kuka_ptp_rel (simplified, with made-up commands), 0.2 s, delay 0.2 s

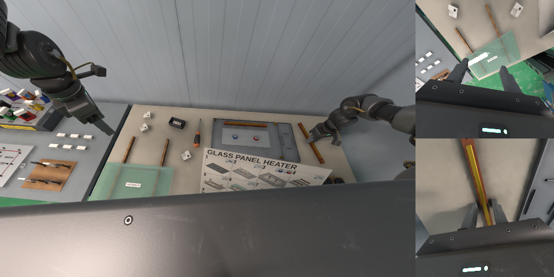R joints 70 63 -105 66 -56 4 91, 451 -609 869, 0 0 -100, -9 100 0, 32. L joints 132 46 -120 135 -72 21 -57, 392 303 1197, 0 0 -100, -79 -62 0, 70. Torso joints 872. Base. Camera 116 -4 1550, 49 -3 -87, -6 -100 0

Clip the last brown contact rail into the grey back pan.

R: PTP_REL {A1 -0.04, A2 -0.08, A3 -0.01, A4 -0.12, A5 0.02, A6 0.04, A7 -0.03}
R: GRIP(0.0)
